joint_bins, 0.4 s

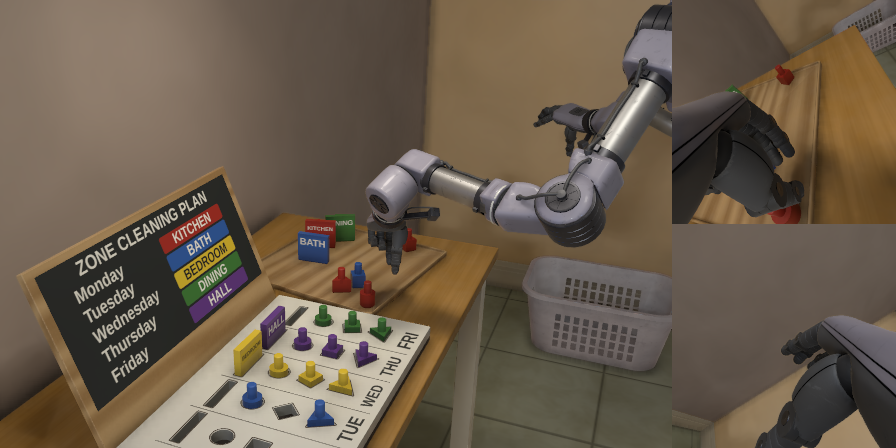R joints -13 18 128 155 49 -160, 482 -303 211, 52 -44 -73, 82 1 57, 96, tips 15 -12 123, 26 105 124, 5 106 125, -16 106 122, -40 102 103. L joints 0 45 95 74 -68 -50, 442 427 101, 0 -3 -100, -65 76 -2, 26, tips 15 -27 124, 22 -67 125, 5 -67 125, -11 -40 66, -27 -38 59. Torso joints 569. Base. Camera -393 1502 745, 63 -68 -38, -73 -68 0

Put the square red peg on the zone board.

128 128 128 128 128 128 255 128 128 128 128 128 128 128 128 128 128 128 128 128 128 128 160 67 128 61 96 145 69 128 128 128 128 128 128 128 128 128 128 128 128 128 128 128 128 128 128 128
